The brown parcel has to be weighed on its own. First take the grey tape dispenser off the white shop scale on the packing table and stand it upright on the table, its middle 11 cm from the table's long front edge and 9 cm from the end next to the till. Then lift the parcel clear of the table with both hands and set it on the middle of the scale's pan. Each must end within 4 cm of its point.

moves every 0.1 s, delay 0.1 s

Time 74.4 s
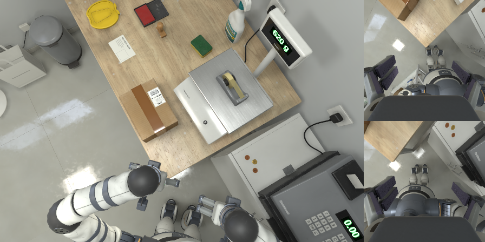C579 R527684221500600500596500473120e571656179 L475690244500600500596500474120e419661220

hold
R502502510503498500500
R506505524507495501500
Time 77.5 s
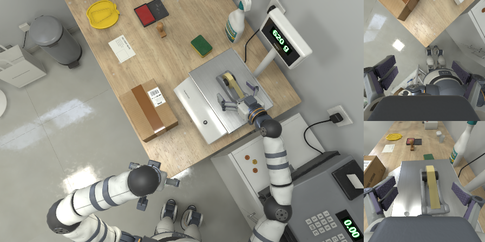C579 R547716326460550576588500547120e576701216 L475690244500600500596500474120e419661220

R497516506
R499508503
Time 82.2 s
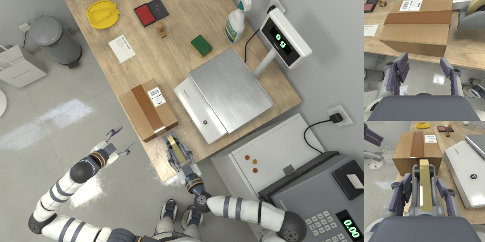C579 R491735266460549577589500546058e577684208 L437733281542570557564521426075e371720202

R496527498 L501522518511508496500
R499521499 L504518515509506497500
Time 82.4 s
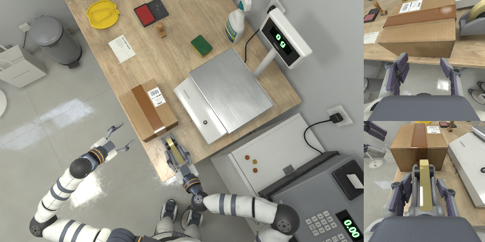C579 R490742265460550577589500546058e575689212 L436739285549564560559526424075e370723199

R500515500500500500538 L504514511507505498500
R500508500 L502508507
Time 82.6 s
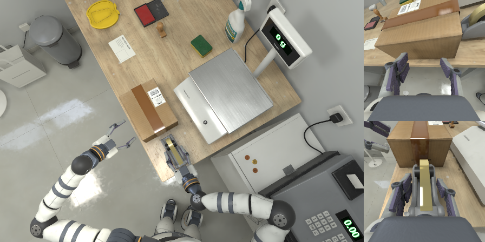C579 R489747265460550577589500546058e574693214 L437743288553559561556530423075e370724198

R500503499
hold
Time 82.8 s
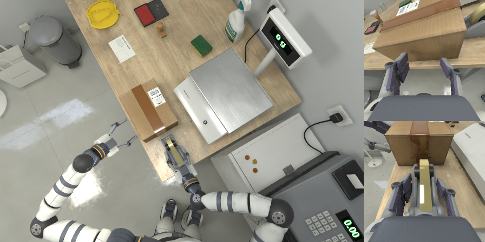C579 R489749265460549577589500546058e574694215 L438745290555556562554532422075e370724198

hold
L501499500500500499500
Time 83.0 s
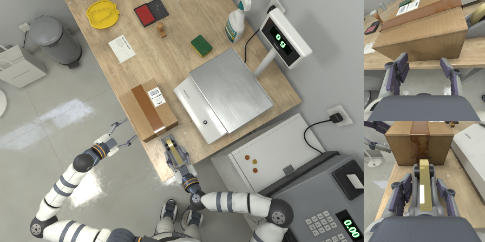C579 R489749265460549577589499546058e574694215 L438745290555556562554532422075e370724199

hold
hold
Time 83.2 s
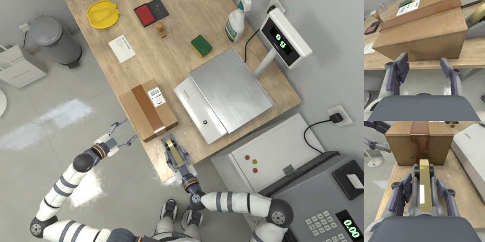C579 R489749265460550577589499546061e574694215 L438745290555556562554532422075e370724199

hold
hold
